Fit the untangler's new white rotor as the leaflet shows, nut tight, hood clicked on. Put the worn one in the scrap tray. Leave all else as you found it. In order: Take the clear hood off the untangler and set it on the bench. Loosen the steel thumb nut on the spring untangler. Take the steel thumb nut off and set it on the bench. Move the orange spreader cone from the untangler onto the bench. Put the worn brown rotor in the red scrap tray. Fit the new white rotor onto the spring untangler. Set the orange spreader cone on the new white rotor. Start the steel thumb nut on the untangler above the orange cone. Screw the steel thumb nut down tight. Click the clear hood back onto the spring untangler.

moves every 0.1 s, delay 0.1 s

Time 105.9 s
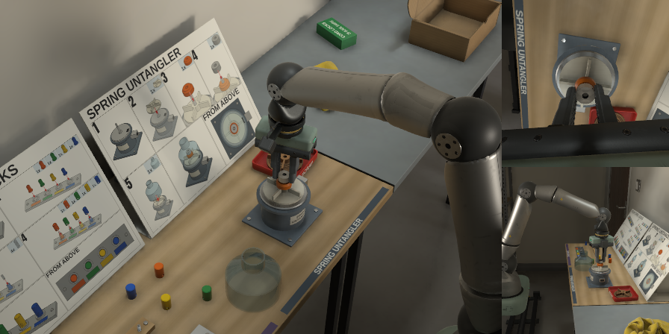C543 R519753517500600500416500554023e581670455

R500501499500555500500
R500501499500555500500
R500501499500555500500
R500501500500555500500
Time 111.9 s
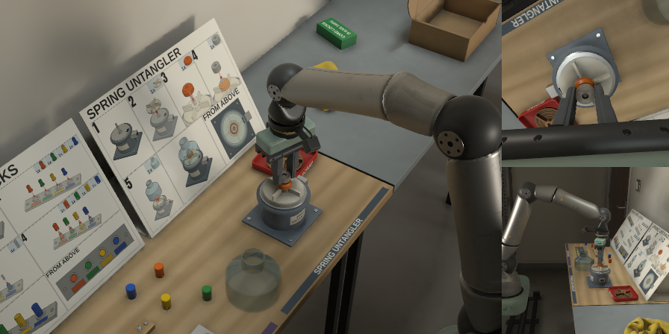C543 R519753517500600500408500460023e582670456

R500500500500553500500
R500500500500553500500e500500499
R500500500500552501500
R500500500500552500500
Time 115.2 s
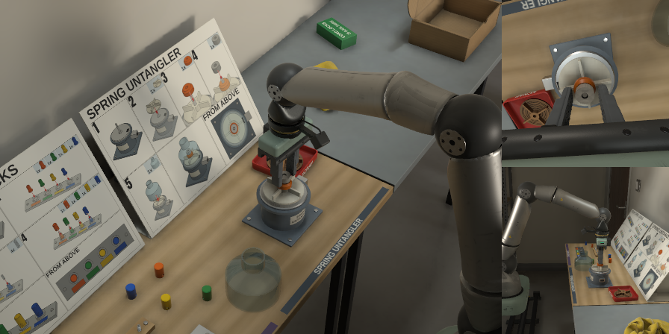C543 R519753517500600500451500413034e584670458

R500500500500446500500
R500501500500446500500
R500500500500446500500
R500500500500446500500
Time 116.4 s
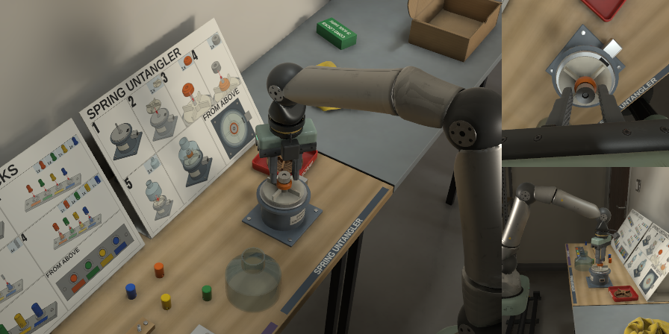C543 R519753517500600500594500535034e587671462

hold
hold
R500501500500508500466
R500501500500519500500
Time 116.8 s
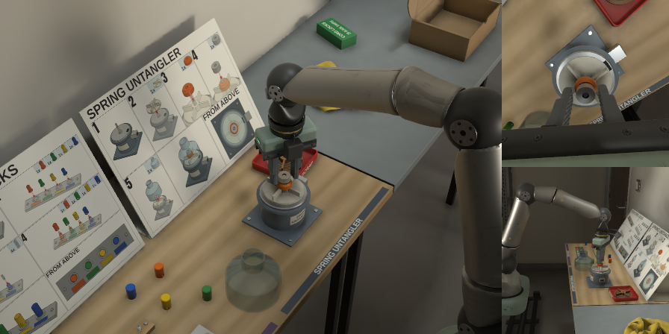C543 R519753517500600500593500536034e587671462

R500501500500534500500
R500501500500546500500
R500501500500551500500
R500501500500553500500
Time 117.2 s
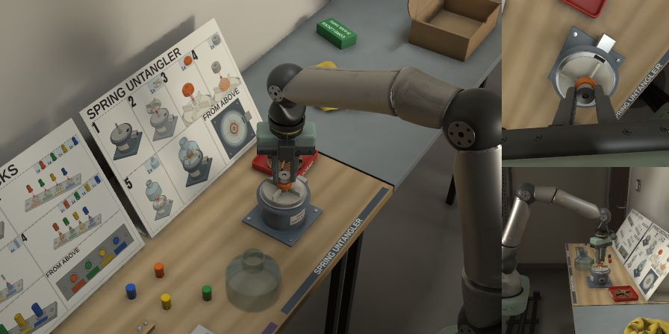C543 R519754517500600500598500480023e586671461

R500500500501553500500
R500500500501553500500
R500500500500553500500
R500500500500552500500
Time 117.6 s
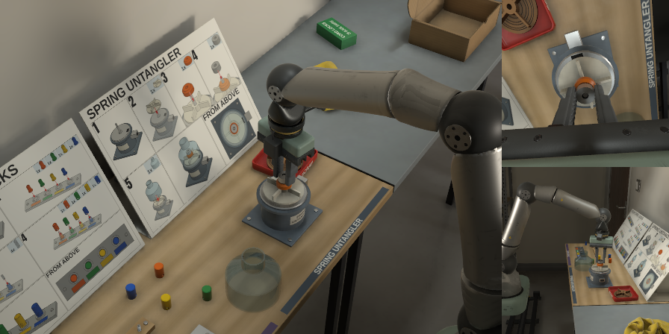C543 R519754517500600500553500415023e584671459

R500500500500552500500
R500500500500552500500
R500500500500553500500
R500500500500553500500
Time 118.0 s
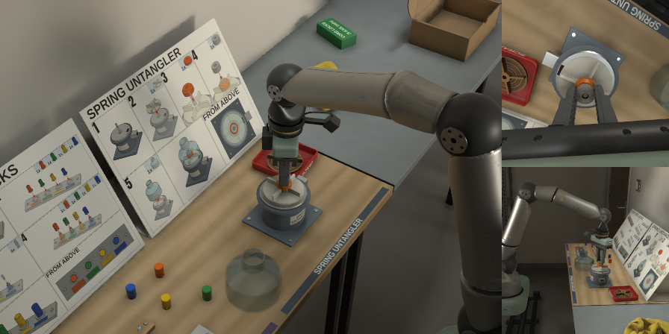C543 R519754517500600500475500403023e583671458

R500500500500553500500
R500500500500553500500
R500500500500552500500
R500500499500552500500e501500499
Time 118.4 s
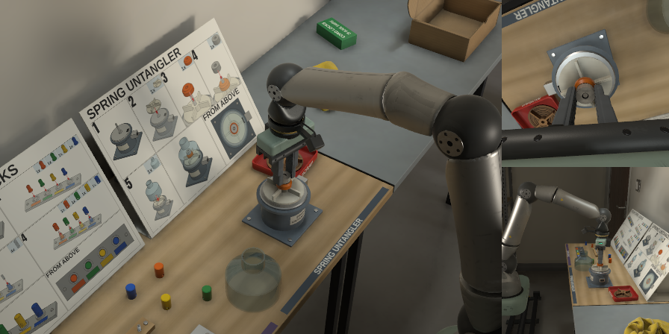C543 R519754517500600500408500460023e582671456

R500500499501553500500
R500500499500553500500
R500500499500553500500
R500500499500553500500
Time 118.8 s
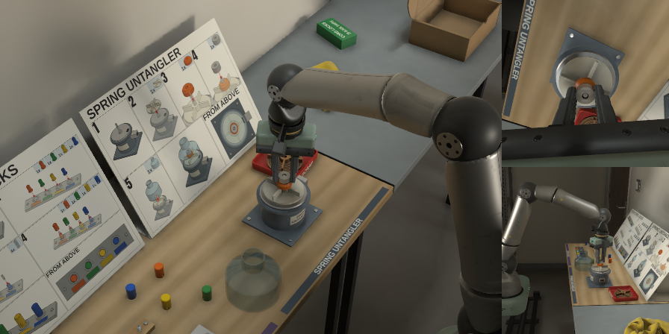C543 R519754517500600500405500530023e581671455

R500500499500552500500
R499500499500552500500
R499500500500553501500
R499500500500553501500
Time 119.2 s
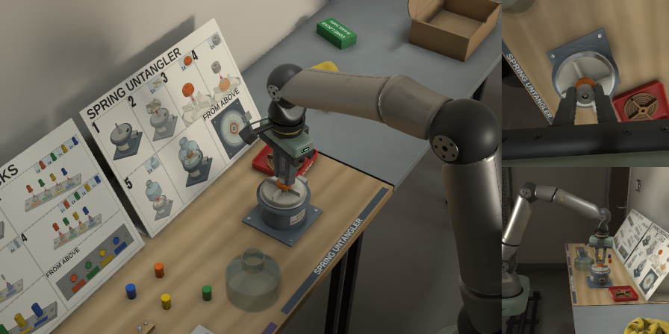C543 R519754517500600500456500590023e580671454

R499500500500553500500
R499500500500549500511
R499500500500530500500
R500500500500510500500
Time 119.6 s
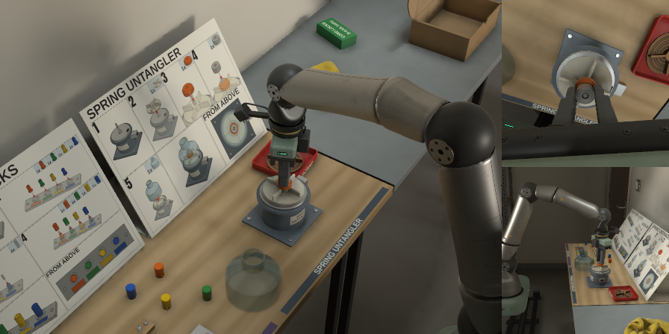C543 R519754517500600500529500596034e578671453

hold
hold
hold
R500500500500477500500
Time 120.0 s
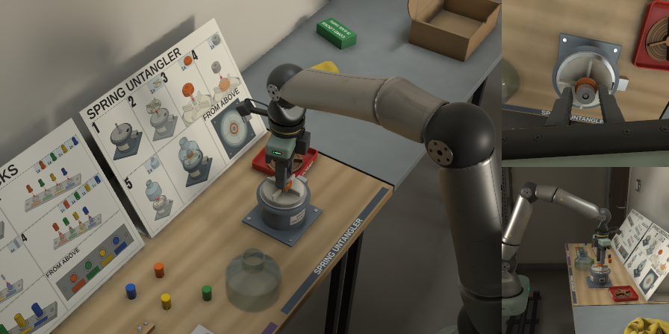C543 R519754517500600500532500595034e578671453

R500500500500454500500
R500500500500446500500
R500500500500446500500
R500500500500446500500
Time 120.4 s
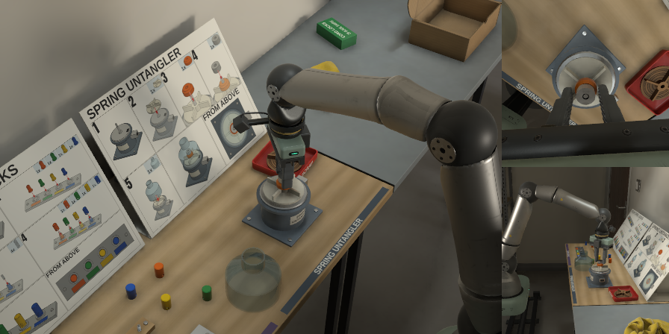C543 R519754517500600500457500590034e580671454

R500500500500446500500
R500500500500446500500
R500499500500446500500
R500499500500446500500
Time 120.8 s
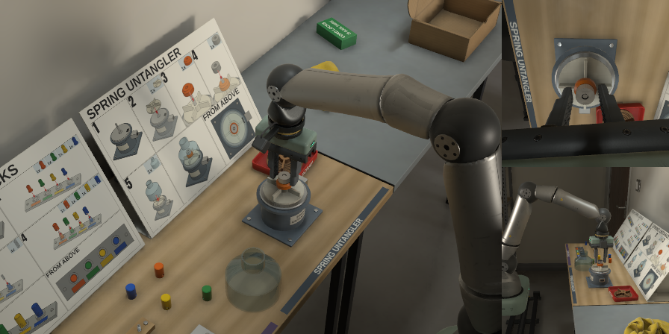C543 R519754517500600500404500529034e581671455

R500500500500446500500
R500500500500446500500
R500500500500446500500
R500500500500446500500
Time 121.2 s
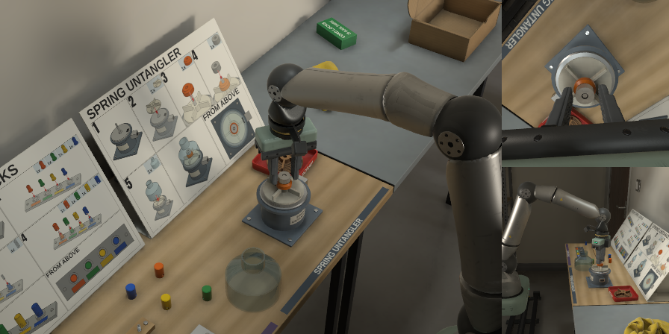C543 R519754517500600500414500449034e583670457

R500500500500446500500
R501500500500446499500
R500500500500446499500
R500500500500446500500
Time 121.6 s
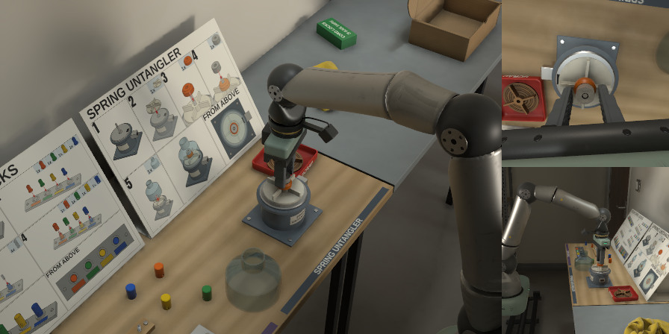C543 R519754517500600500481500402034e584671458

R500500500500446500500
R500500500500446500500
R500501500500446500500
R500500500500446500500
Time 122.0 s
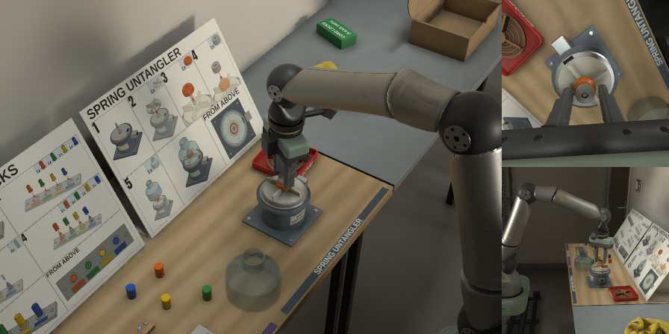C543 R519754517500600500560500420034e585671459

R500500500500446500500
R500500500500445500500
R500500500500446500500
R500500500500446500500
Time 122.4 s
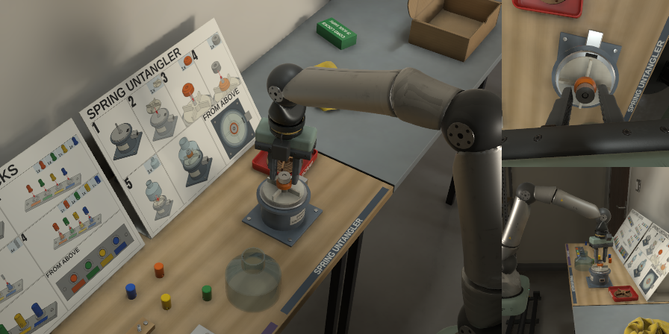C543 R519754517500600500600500490034e586671461

R500500500500450500500
R500500500500469500500
hold
hold
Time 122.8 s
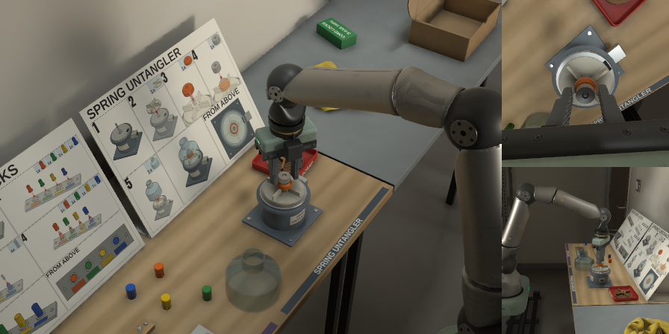C543 R519754517500600500593500538034e587671462

R500500500500500500500
hold
R500500500500501500466
R500501500500508500500
R499501500500518500500
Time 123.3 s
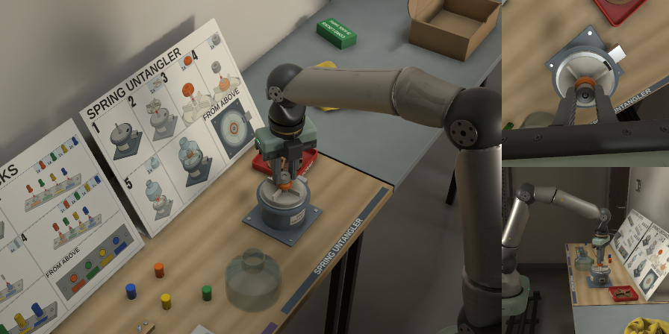C543 R519754517500600500596500530023e587671462

R499501500500533500500
R500501500500547501500
R500501500500552501500
R500501500500553500500
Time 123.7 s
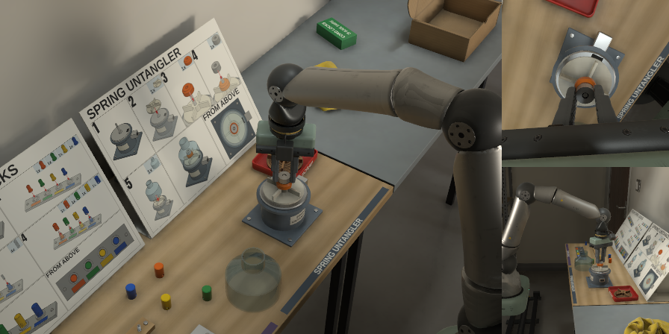C543 R519754517500600500595500470023e586671460

R500501500500553500500
R500501500500553500500
R500501500500552500500
R500501500500552500500
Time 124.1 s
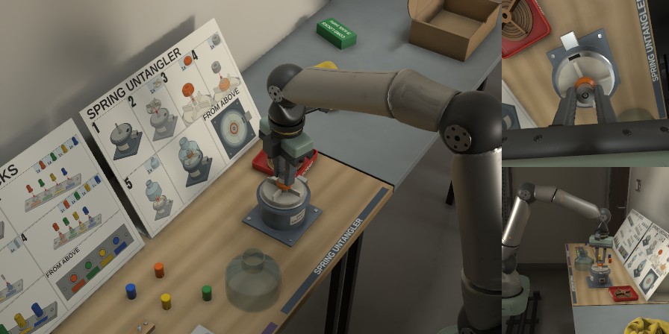C543 R519754517500600500544500410023e585671459

R500501500500553500500
R500501500500553500500
R500501500500553500500
R500501500500553500500
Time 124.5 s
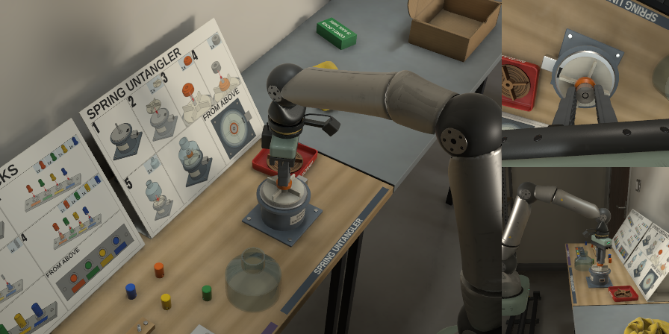C543 R519754517500600500456500410023e583671458

R500501500500552500500
R500501500500552500500
R500501499500553500500
R500501499500553500500
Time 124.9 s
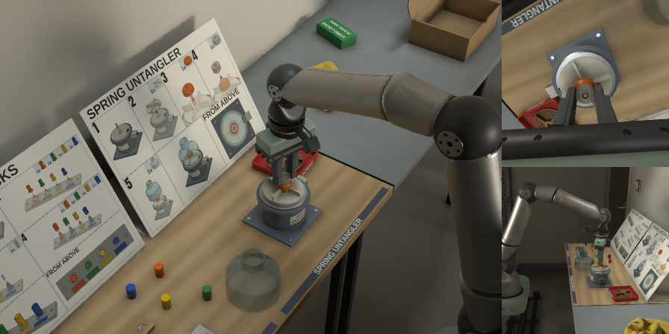C543 R519754517500600500408500461023e582671456

R500501499500553500500
R500501499500552500500
R500501499500552500500
R500501499500553500500
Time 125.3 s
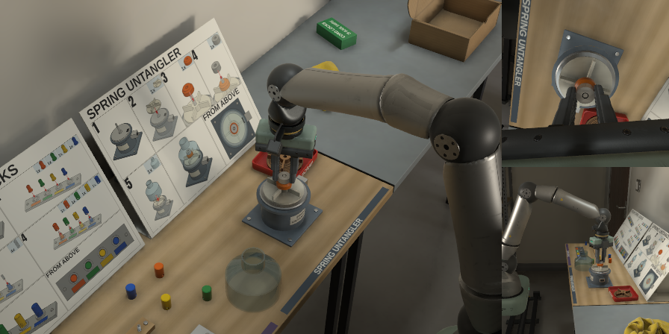C543 R519754517500600500408500540023e581671455

R500501499500553500500
R499501499500553500500
R499500500500552500500e500500500
R499500500500552500500
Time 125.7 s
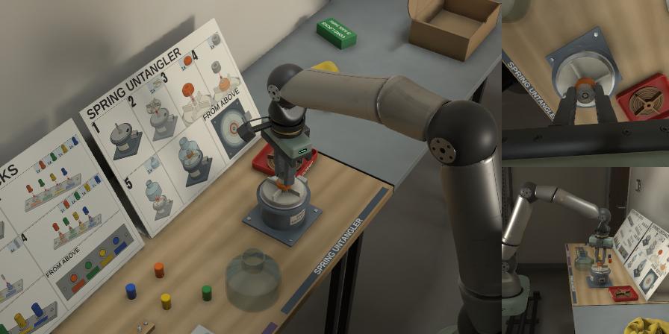C543 R519754517500600500466500594023e580671454

R499500500500553500500
R499500500500549500511
R499500500500530500500
R499500500500510500500
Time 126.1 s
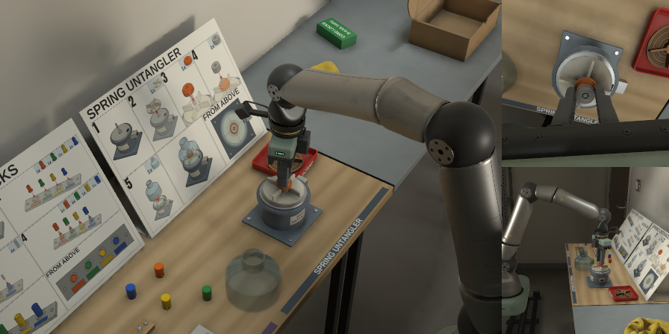C543 R519754517500600500531500595034e579671453

hold
hold
hold
R500500500500477500500
R500500500500454500500
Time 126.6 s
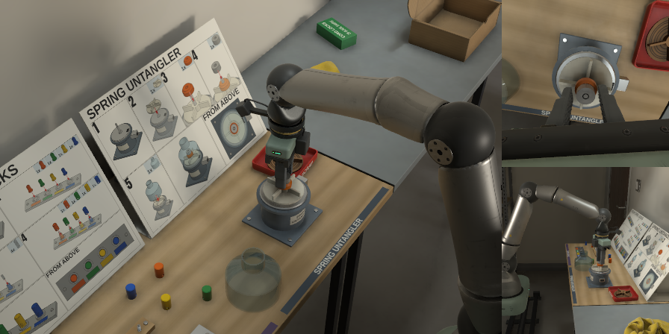C543 R519754517500600500518500598034e579671453

R501500500500446500500
R500500500500446500500
R500500500500446500500
R500500500500446500500
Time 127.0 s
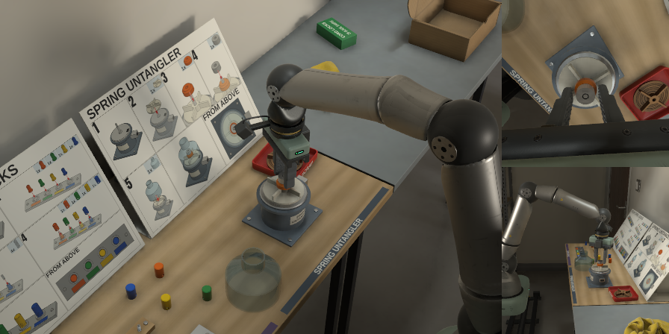C543 R519754517500600500439500580034e580671455

R500500500500446500500
R500500500500446500500
R500500500500446500500
R500500500500446500500
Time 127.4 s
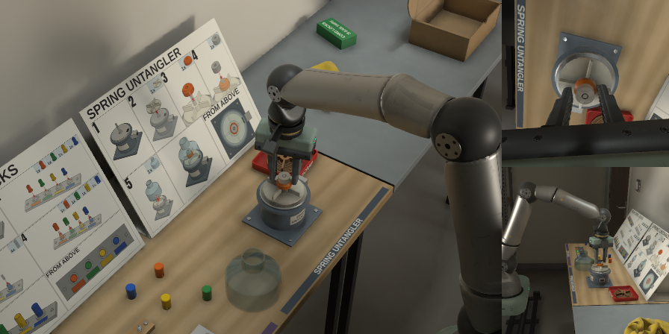C543 R519754517500600500400500508034e582671456

R500500500500446500500
R500500500500446500500
R500500500500446500500
R500500500500446499500
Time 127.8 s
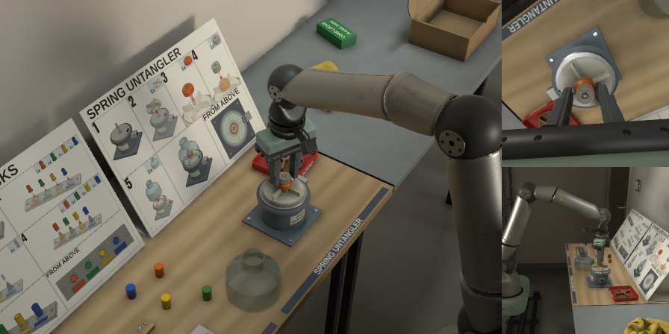C543 R519754517500600500427500432034e583670457

R500500500500446499500
R500500500500446500500
R500500500500446500500
R500500500500446500500
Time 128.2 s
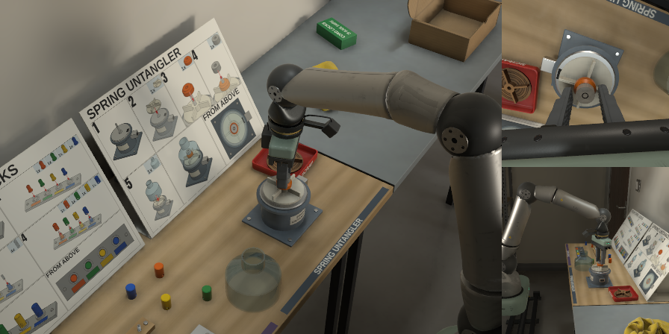C543 R519754517500600500501500400034e584671459

R500500500500446500500
R500500500500446500500
R500501500500446500500
R500500500500450500500
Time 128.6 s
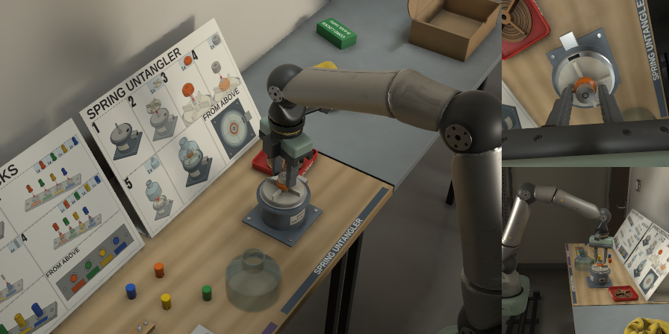C543 R519754517500600500575500434034e586671460

R500500500500469500500
R500500500
R500500500500499500500
hold
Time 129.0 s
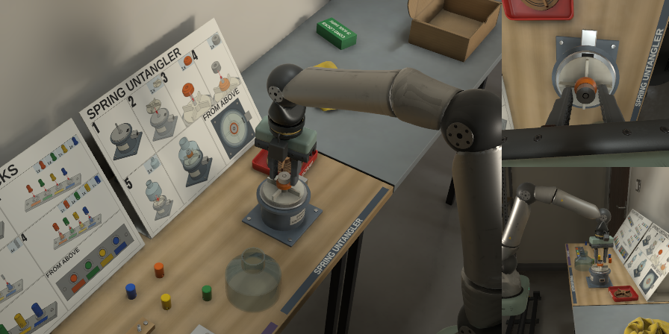C543 R519754517500600500590500457034e586671461

R500500500500501500466
R500501500500508500500
R500501500500518500500
R500501500500534500500
R500501500500548500500
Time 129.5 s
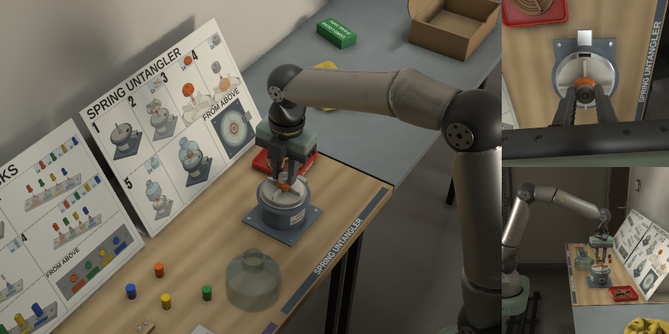C543 R519754517500600500580500439024e585671460

R500501500500553500500
R500501500500554500500
R500501500500554500500
R500501500500555500500
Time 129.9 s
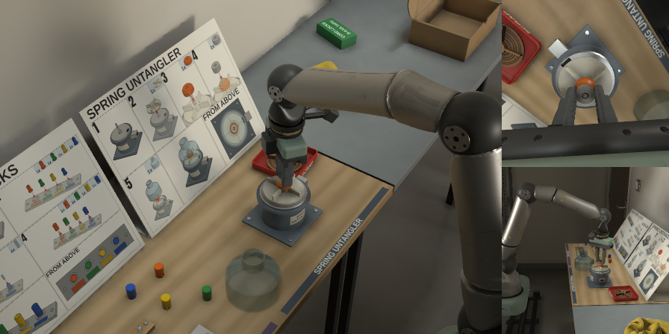C543 R519754517500600500500500400024e584671458

R500501500500554500500
R500501500500554500500
R500501500500554500500
R500500500500554500500
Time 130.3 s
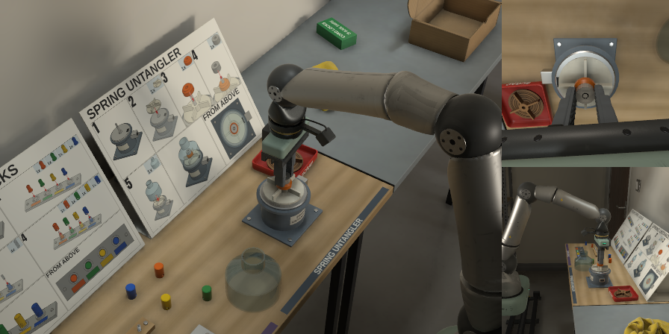C543 R519754517500600500433500426024e583671457

R500500499500555500500
R500500499500555500500
R500500499500554500500
R500500499500554500500
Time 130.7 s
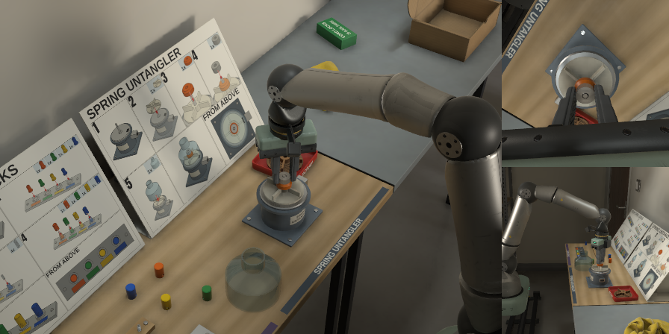C543 R519754517500600500400500500024e581671455

R500500499500554500500
R500500499500554500500
R500500499500554500500
R499500500500554500500
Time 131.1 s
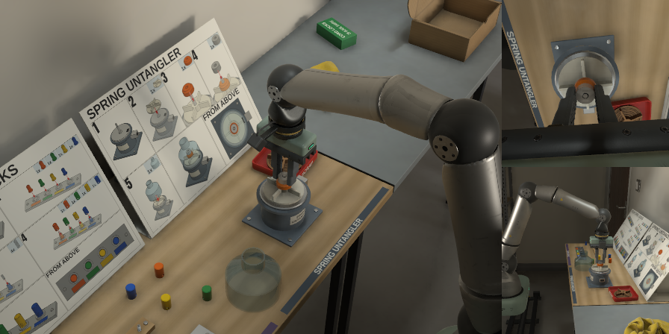C543 R519754517500600500433500574024e580671454

R499500500500555500500
R499500500500555501500
R500500500500555501500
R501500500500551500500
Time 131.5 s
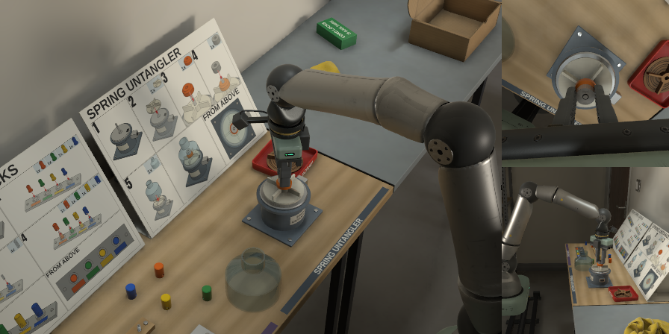C543 R519754517500600500509500600024e578671452

R500500500500532499500
R500500500500511500500
R500500500500503500500
hold
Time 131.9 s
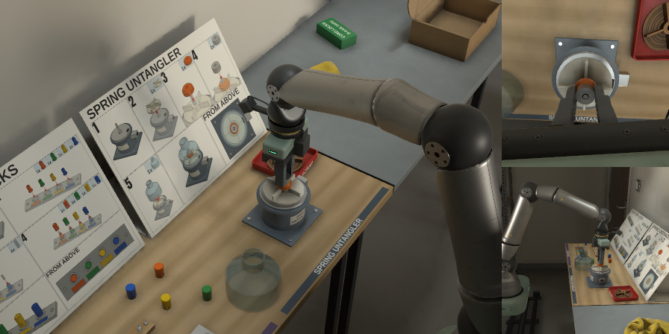C543 R519754517500600500546500589023e578671452

hold
R500500500500501500519
hold
hold
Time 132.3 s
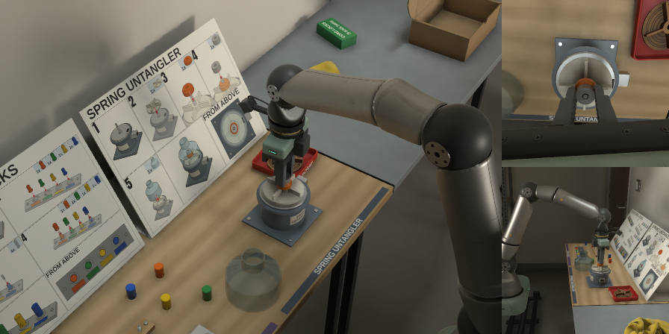C543 R519754517500600500546500589042e578671452

hold
R500498499500500500500
R500488499500499500500
R498479495500497500524
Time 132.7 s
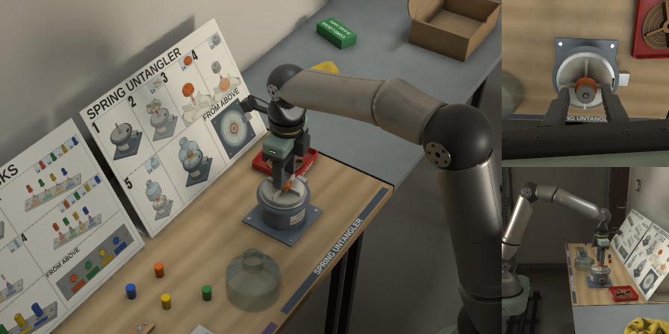C543 R519752517500600500546500589042e578671452

R493483477500493500500
R487493459500490500500
R485499451500489500500
R484500450500489500500
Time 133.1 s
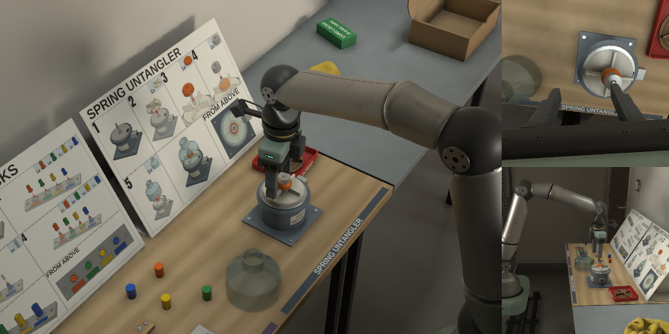C543 R514747499500600500532500595066e583668446

R484499450500489500500
R484500450500489500500
R484501450499489500500
R485501452499490500500
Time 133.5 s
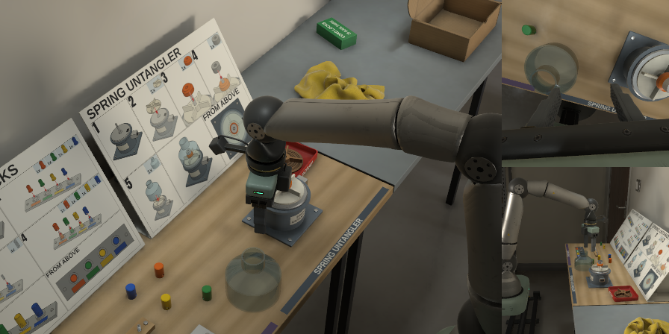C543 R506747476500600500515500599066e586667441

R489506465500491500500
R494511479500493500500
R497509491
R499503498499499500500
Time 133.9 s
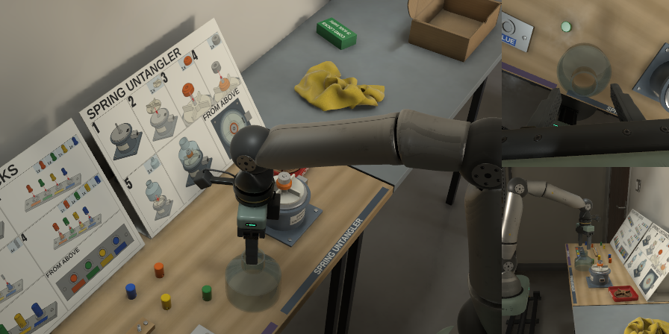C543 R504751468500600500507500600066e586667439

hold
hold
R501508500
R501515500
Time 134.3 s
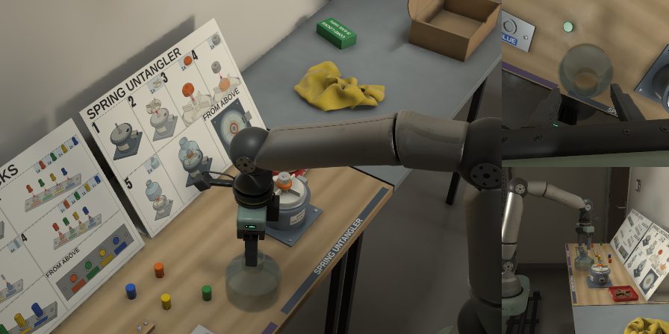C543 R504752468500600500507500600066e585667439

R500518500
R500519500
R500517501
R500512500
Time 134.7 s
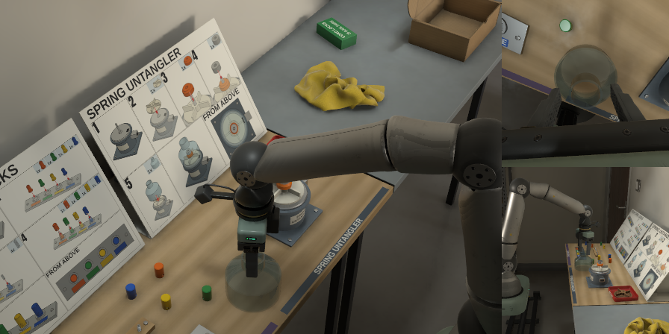C543 R504760468500600500507500600066e583668440

R500506500
hold
hold
R500499500501500500460
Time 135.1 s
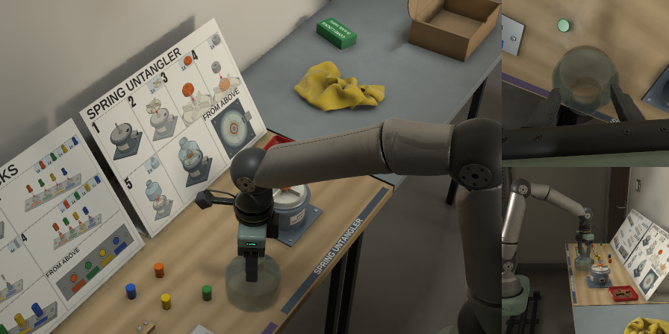C543 R504762468500600500507500600066e582668440

R500499500501500500460
R500500500500500500460
R500500500499500500490
R500500500500500500490
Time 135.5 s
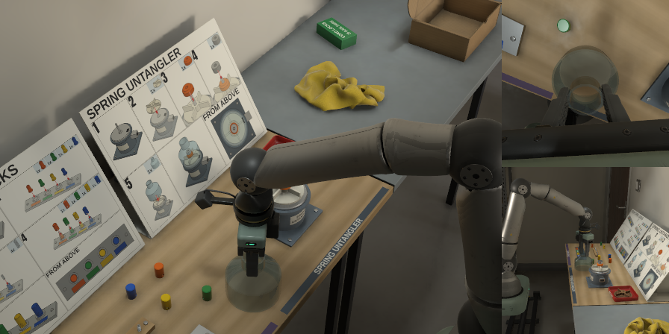C543 R504761468500600500507500600043e582668440

R500500500500500500490
hold
hold
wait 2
R500489500
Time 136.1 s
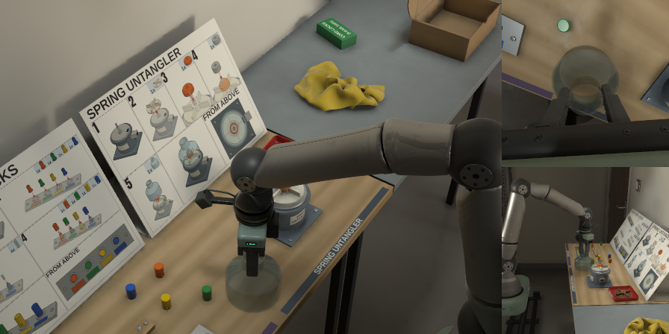C543 R504761468500600500507500600043e582668440

R500475500
R500461500
R500453500
R501450502
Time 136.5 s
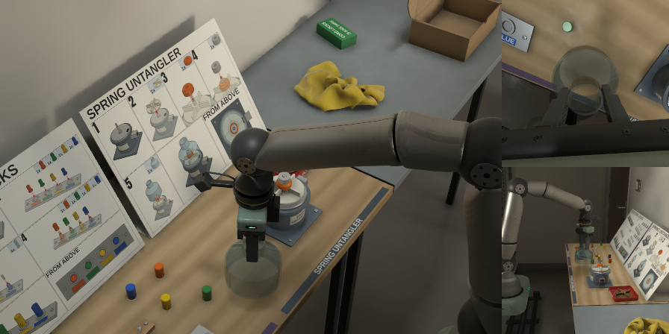C543 R504746468500600500507500600043e587667439

R502452506
R506462520
R511473534
R514487544
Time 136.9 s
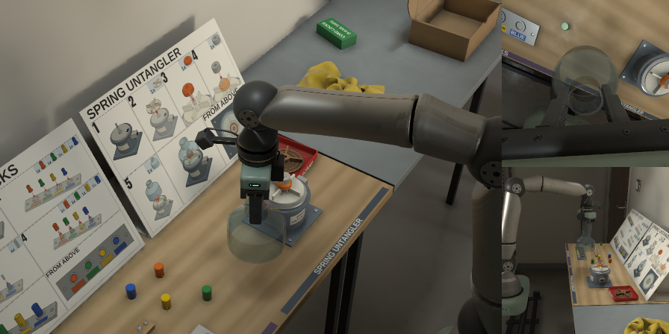C543 R507728477500600500507500600043e589666440

R514496547
R515500548
R515500548
R515500549
